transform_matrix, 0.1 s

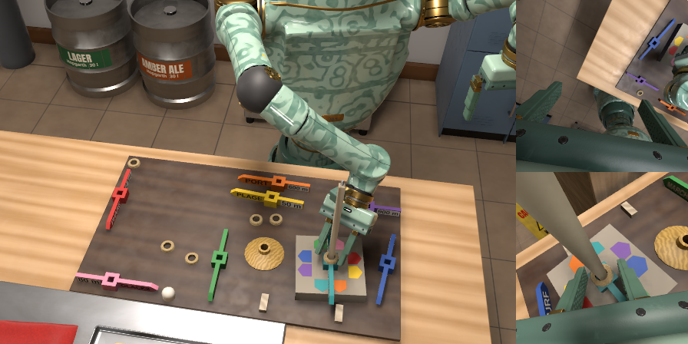R 584 -81 861, 55 -43 -71, -62 -79 0, 44. L 481 240 1153, 0 0 -100, 0 -100 0, 110. Base. Camera 1270 -294 1890, -67 6 -74, 9 100 -1
right matrix: 0.558 -0.618 0.554 0.584 -0.439 -0.786 -0.435 -0.081 0.704 -0.001 -0.710 0.861; gripper: 0.044
left matrix: 1.000 0.000 -0.004 0.481 0.000 -1.000 -0.001 0.240 -0.004 0.001 -1.000 1.153; gripper: 0.110
base: 0.000 0.000 0.000

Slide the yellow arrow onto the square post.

right matrix: 0.557 -0.618 0.554 0.582 -0.440 -0.786 -0.435 -0.079 0.704 -0.001 -0.710 0.862
